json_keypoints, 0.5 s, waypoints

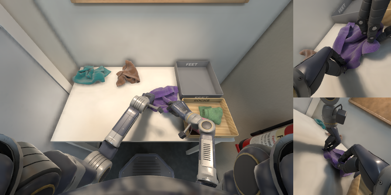R 415 -139 868, 41 29 -87, 72 49 50, 5, tips 17 36 125, 21 55 127, 4 57 126, -13 49 122, -27 49 110. L 473 -25 817, 3 -1 -100, -92 38 -4, 1, tips 15 -35 125, 22 -50 126, 4 -51 125, -13 -47 122, -27 -49 110. Base. Head 0 58. Camera 100 0 1509, 53 0 -85, 0 -100 0
{"right": {"points": [366.4, -173.1, 971.9, 406.3, -145.0, 861.6, 424.1, -132.8, 873.9], "thumb": [17.0, 36.3, 124.9], "index": [21.1, 55.3, 126.9], "middle": [4.4, 57.0, 125.7], "ring": [-12.8, 48.9, 122.5], "little": [-27.1, 49.3, 109.7]}, "left": {"points": [468.7, -23.1, 937.1, 463.1, -20.8, 816.8, 482.3, -28.7, 817.6], "thumb": [15.0, -34.8, 125.0], "index": [22.0, -50.3, 125.6], "middle": [4.2, -50.9, 125.4], "ring": [-12.9, -47.3, 121.9], "little": [-27.2, -49.0, 109.6]}, "base": [0.0, 0.0, 0.000], "head": [-0.001, 1.012]}

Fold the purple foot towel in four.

{"right": {"points": [366.6, -173.1, 971.8, 408.3, -143.7, 862.7, 422.6, -133.9, 872.6], "thumb": [16.9, 56.2, 117.6], "index": [19.9, 40.0, 121.2], "middle": [4.7, 51.5, 123.2], "ring": [-12.6, 47.9, 122.0], "little": [-27.2, 50.1, 109.6]}, "left": {"points": [465.5, -21.0, 961.2, 462.8, -19.8, 840.8, 481.4, -27.0, 842.0], "thumb": [17.2, -56.2, 117.4], "index": [19.8, -37.7, 120.0], "middle": [4.7, -45.9, 122.3], "ring": [-12.9, -47.2, 121.9], "little": [-27.5, -49.5, 109.5]}, "base": [-0.1, -0.1, 0.000]}
